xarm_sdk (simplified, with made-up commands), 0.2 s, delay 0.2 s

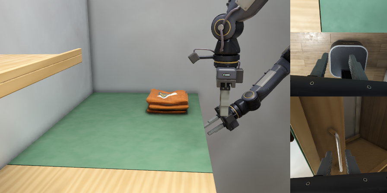R 446 -301 722, 82 27 -51, -53 0 -85, 27. L 439 126 942, 0 0 -100, -7 -100 0, 44. Base. Camera 545 964 1192, 13 -96 -25, -99 -13 -2
right.set_servo_cartesian([446.1, -301.3, 722.3, -121.0, 8.0, -76.8])
right.set_gripper_position(207)
left.set_servo_cartesian([438.8, 125.8, 942.4, -180.0, 0.1, -4.3])
left.set_gripper_position(338)
base.move(0.0, 0.0, 0.0)

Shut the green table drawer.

right.set_servo_cartesian([408.5, -304.2, 746.1, -121.0, 8.0, -76.8])
right.set_gripper_position(343)
left.set_servo_cartesian([439.1, 125.8, 942.3, -180.0, 0.1, -4.3])
base.move(-0.1, 0.1, 0.0)
